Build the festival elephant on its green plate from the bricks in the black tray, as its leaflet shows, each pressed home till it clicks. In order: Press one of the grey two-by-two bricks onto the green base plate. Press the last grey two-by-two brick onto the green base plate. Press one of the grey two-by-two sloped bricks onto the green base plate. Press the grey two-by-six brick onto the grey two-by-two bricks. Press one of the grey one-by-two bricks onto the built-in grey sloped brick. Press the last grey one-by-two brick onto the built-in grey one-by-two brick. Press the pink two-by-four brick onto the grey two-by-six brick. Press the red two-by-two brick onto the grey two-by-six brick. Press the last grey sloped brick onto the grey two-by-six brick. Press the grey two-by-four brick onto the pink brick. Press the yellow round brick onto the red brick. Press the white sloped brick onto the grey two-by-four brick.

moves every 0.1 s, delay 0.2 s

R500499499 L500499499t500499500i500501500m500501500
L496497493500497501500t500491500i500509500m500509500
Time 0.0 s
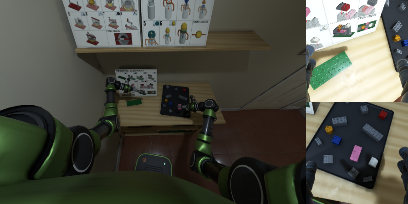C558 R571690362491576564595487528126t500425646i512574647m488574647e562656250 L457690397545580539586473457126t500575645i512426647m488426647e436645298 E509558

L488493485500492503500t500488500i500512500m500512500
L476488471500482506500t500489500i500511500m500511500
L464481456500472508500t500489500i500511500m500511500
L454476443500463510500t500489500i500511500m500511500
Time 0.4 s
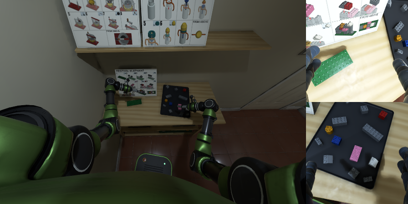C558 R571690362491576564595487528126t500425646i512574647m488574647e562656250 L454689393539582542590475464110t500564646i512437647m488437647e436648291 E509558

L446472434500456512500t500489500i500511500m500511500
L442471430501452514500t500489500i500511500m500511500
L440471429501450514500t500489500i500511500m500511500
L444472434501453513500t500489500i500511500m500511500
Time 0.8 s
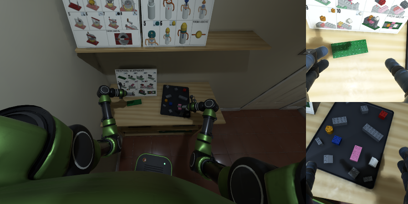C558 R571690362491576564595487528126t500425646i512574647m488574647e562656251 L440682378513585552599485500088t500553646i512448647m488448647e440655272 E509558

L454477446501461510500t500489500i500511500m500512500
L467483462501472508500t500489500i500512500m500512500
L480491478501484505500t500488500i500512500m500512500
Lt500494499i500505499m500505499
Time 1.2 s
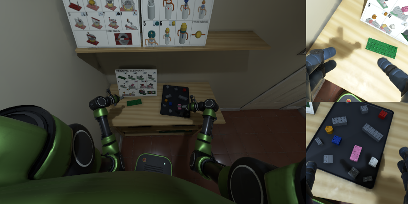C558 R571690362491576564595487528126t500425646i512574647m488574647e562656251 L422674358477584550589497546063t500540646i512460647m488461647e447658249 E509558

Lt500498500i500502500m500502500
Lt500494499i500504499m500505499
Lt500485496i500512498m500512498
Lt500498500i500501500m500501500
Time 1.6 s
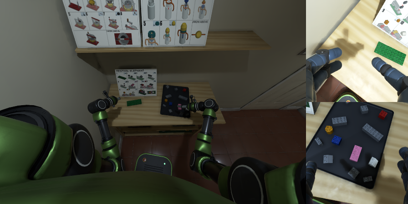C558 R571690362491576564595487528126t500425646i512574647m488574647e562656251 L418673355469583547584500555048t500533646i512468647m488468647e449658243 E509558

Li500499501m500499501
L500499498i500496501
L500499498
Lm500499500
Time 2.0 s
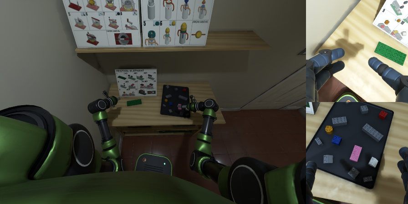C558 R571690362491576564595487528126t500425646i512574647m488574647e562656251 L418673354469582547584500555040t500529645i512471647m488472647e449658243 E509558

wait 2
B501499498
B507494489
B517487475
B527479460
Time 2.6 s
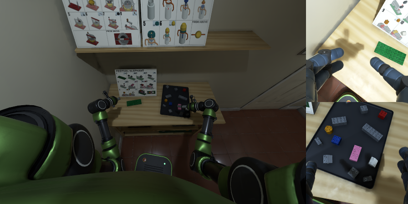C558 R571689363491576564595487528126t500425646i512574647m488574647e563656252 L419673355469582548584500555042t500530645i512471647m488471647e451658244 E509558

B535472447
B542466437
B547462430
B548459426
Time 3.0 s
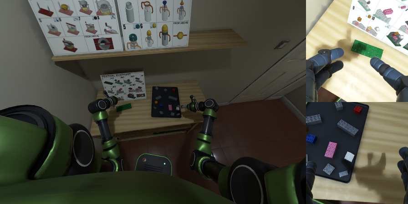C558 R572689363492576564595487528126t500425646i512574647m488574647e561656252 L419673355470582548584500554042t500530645i512471647m488471647e449658241 E509558

B548459425
B546461428
B542465434
B536470443
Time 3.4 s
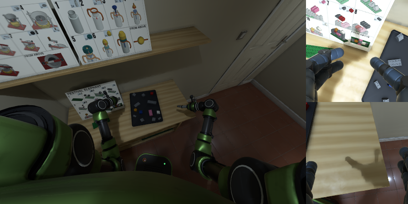C558 R571690361491576564595488528126t500425646i512574647m488574647e559656249 L418673354469583547584500555042t500530645i512471647m488471647e446658238 E509558

B529477455
B520484470
B510492485
hold
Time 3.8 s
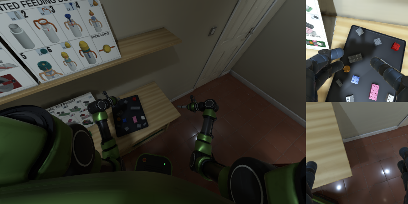C558 R570690361491576564595488528126t500425646i512574647m488574647e560656249 L417672353469582547584501555042t500530646i512471647m488471647e448658241 E509558

hold
hold
hold
hold
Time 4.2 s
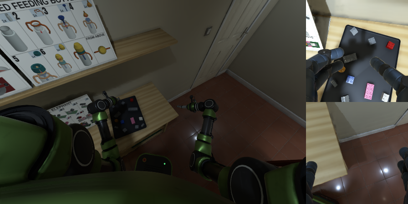C558 R571689362491576564595487528126t500425646i512574647m488574647e563656252 L418672354469582548584500555042t500530646i512471647m488471647e450658243 E509558

hold
hold
hold
hold
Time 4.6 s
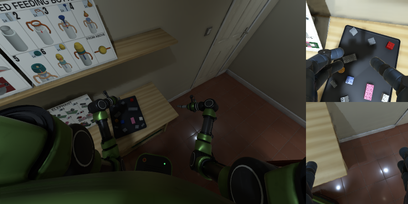C558 R571690362491576564595488528126t500425646i512574647m488574647e562656251 L418673354469583547584500555042t500530646i512471647m488471647e449658243 E509558

hold
hold
hold
hold
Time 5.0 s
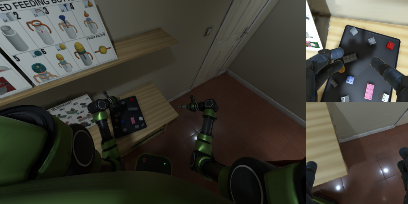C558 R571690362491576564595487528126t500425646i512574647m488574647e562656251 L418672354469582547584500555042t500530646i512471647m488471647e450658243 E509558

E504500
E522501
E553502
E588503
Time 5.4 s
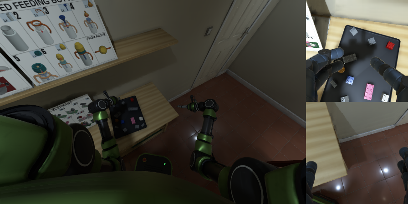C558 R574690360492576564596487526126t500425646i512574647m488574647e562656250 L421672356470582548585500553042t500530646i512471647m488471647e449658244 E511558

E616503
E630504
E628504
E610504
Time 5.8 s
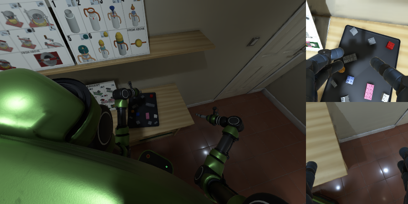C559 R614690327515576563599487492126t500425646i512574647m488574647e565656227 L469672375488582555598500520042t500530646i512471647m488471647e457658260 E531558

E577502
hold
hold
hold
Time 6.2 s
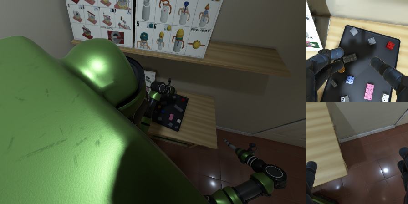C559 R644689269541576550586487450126t500425646i512574647m488574647e557656199 L534672375513582555597500476042t500530646i512471647m488471647e474657276 E556559

hold
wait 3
L503508503497498500500
L509518508494496500500
L519536518488493500500
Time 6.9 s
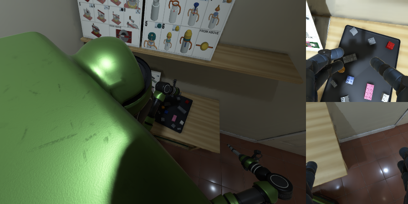C559 R645689263543576549584487447126t500425646i512574647m488574647e556656197 L539672373515582554596500473042t500530646i512471647m488471647e476657277 E558559

L528551525483490500500
L534562531479488501500
L537567533477486501500
L537569534476485502500
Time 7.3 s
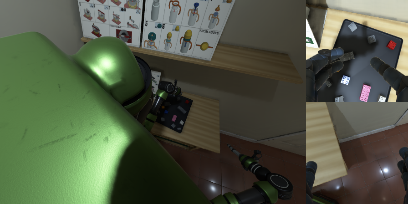C559 R645689263543576549584487447126t500425646i512574647m488574647e556656197 L544681378512588546598498479042t500530646i512471647m488471647e479658284 E558559

L537569534476485502500
L536567532478485502500
L534563530480485502500
L528553525484487501500
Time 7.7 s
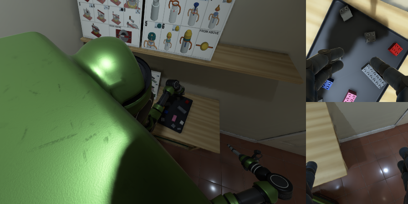C560 R645689263543576549584487447126t500425646i512574647m488574647e556656197 L555704388504597523600497496042t500530646i512471647m488471647e490655302 E558559

L521540519488489501500
L513525511492493500500
hold
hold
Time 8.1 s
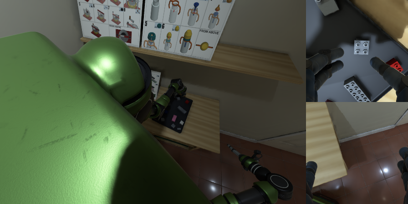C560 R645689263543576549584487447126t500425646i512574647m488574647e555656196 L565723396500600503599499511042t500530646i512471647m488471647e502647321 E558559

hold
hold
hold
L499504499
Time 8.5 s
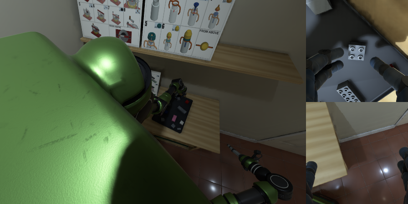C560 R645689263543576549584487447126t500425646i512574647m488574647e555656197 L567726398500600500599500514042t500530646i512471647m488471647e505644325 E558559

L499508499
L499515499
L499518500501499501500
L499518499
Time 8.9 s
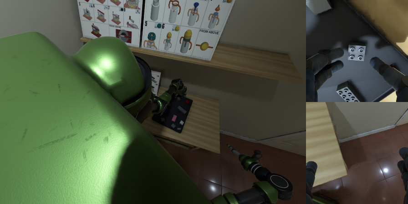C560 R645689263543576549584487447126t500425646i512574647m488574647e555656196 L567728398500600500599500514042t500530646i512471647m488471647e506644326 E558559

L499514499t500496500i500504500m500505500
L499509499t500495500i500510500
Lt500495500i500505500m500505500
Lt500495500i500505500m500505500
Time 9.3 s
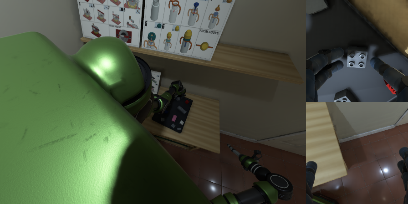C560 R645689263543576549584487447126t500425646i512574647m488574647e555656196 L567733398499600500599501515039t500528646i512473647m488473647e507642328 E558559

Lt500495500i500504500m500505500
Lt500495499i500504499m500504499
Lt500485494i500512496m500511496
Lt500476489i500519493m500518493
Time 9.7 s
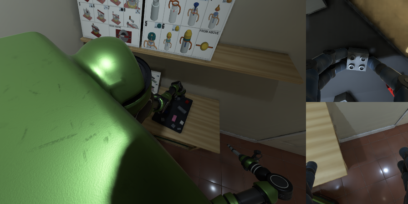C560 R645689263543576549584487447126t500425646i512574647m488574647e555656196 L567734398499600500599500515030t500524646i512478647m488477647e507642328 E558559

L500498499t500478490
L500492499t500479491i500519493m500518494
L500485499i500520493
L499478499t500478491m500519493
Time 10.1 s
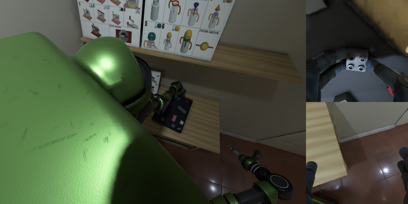C560 R645689263543576549584487447126t500425646i512574647m488574647e555656196 L567734398499600500599500515026t500521644i512479646m488478646e507642328 E558559

L499475498i500521492
L499481498
L499488499
hold
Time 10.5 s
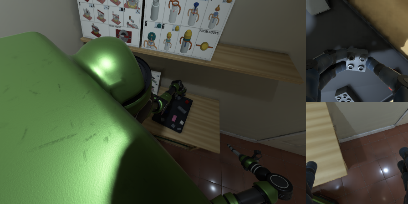C560 R645689263543576549584487447126t500425646i512574647m488574647e555656196 L567728398500600501599500515026t500521644i512479646m488478646e505644325 E558559

L499498499
hold
hold
L492497499500501500500
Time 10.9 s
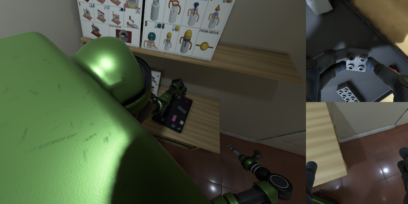C560 R645689263543576549584487447126t500425646i512574647m488574647e555656196 L567726398499600500599500515026t500521644i512479646m488478646e505644325 E558559

L482496498499502501500
L462495498499503502500
L443495497499504503500
L427496496500505503500
L419497495502505503500
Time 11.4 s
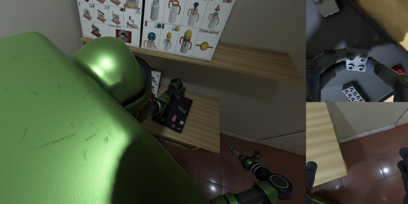C560 R645689263542576549584487447126t500425646i512574647m488574647e555656196 L560725398498600500599502513026t500521644i512479646m488478646e500647322 E558559

L416499494504504503500
L415500493506503503500
L415501494506503503500
L415500495506503502500
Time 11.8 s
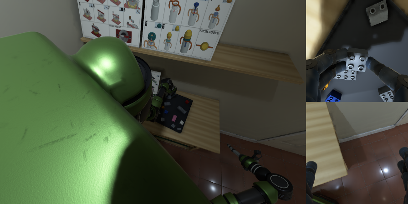C560 R645689263543576549584487447126t500425646i512574647m488574647e556656196 L535724396496600502600504508026t500521644i512479646m488478646e489653312 E558559

L414499496504504502500
L414499497502505501500t500479492
L414498499498506500500
L414499500495507499500
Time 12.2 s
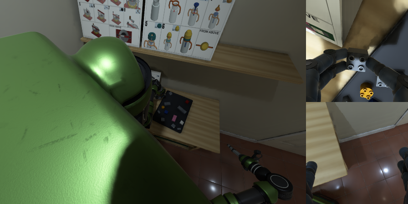C559 R645689263542576549584487447126t500425646i512574647m488574647e556656197 L508724395494599509600505504026t500521644i512479646m488478646e482655304 E558559

L414499502494507498500
L414500503493507497500
L414502504494506496500
L414505503494505497500
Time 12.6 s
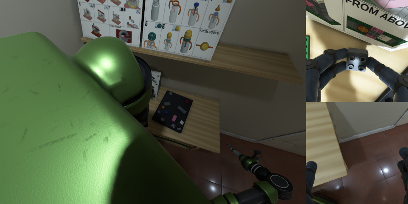C559 R645689263542576549584487447126t500425646i512574647m488574647e556656197 L484725395496600506600504498026t500521644i512479646m488478646e477655307 E558559

L415510502496504498500
L420513500498503500500
L434512498500502500500
L452509498501501501500
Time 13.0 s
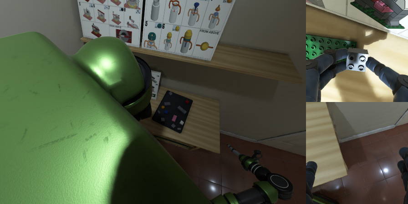C560 R645689263542576549584487447126t500425646i512574647m488574647e556656197 L457726396501600500600499492026t500521644i512479646m488478646e467650318 E558559

L471505498
hold
hold
hold
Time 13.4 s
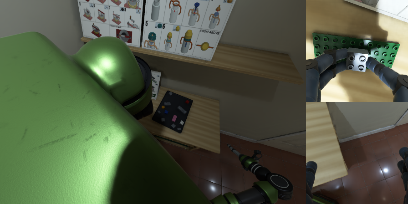C560 R646689263543576549584487447126t500425646i512574647m488574647e557656196 L440730396501600500599499490026t500521644i512479646m488478646e459645325 E558559

hold
hold
L502499498500502500500
L505500498499503500500
L505502497499503500500
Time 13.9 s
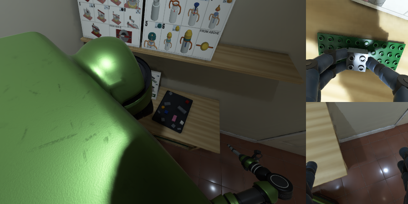C560 R645689263543576549584487447126t500425646i512574647m488574647e556656197 L438730396500600500599500490026t500521644i512479646m488478646e458645325 E558559

L504504498
L501506498
L500506499
L500508499t500480493
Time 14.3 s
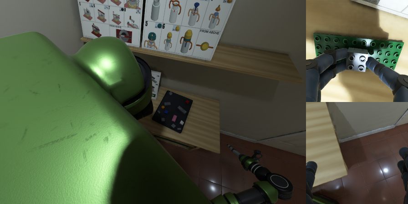C560 R645689263543576549584487447126t500425646i512574647m488574647e556656197 L440731395500600499599500487026t500521644i512479646m488478646e459645326 E558559

L500510499
L500512498
L500514499t500478492
L500514499t500476490i500519494
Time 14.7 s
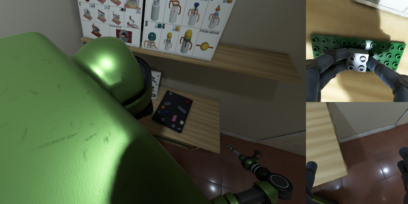C559 R645689263543576549584487447126t500425646i512574647m488574647e556656197 L440733396500600499599500487026t500522645i512480646m488479646e458644327 E558559

hold
Lt500475489i500520494m500519494
Lt500474488i500521493m500520493
hold
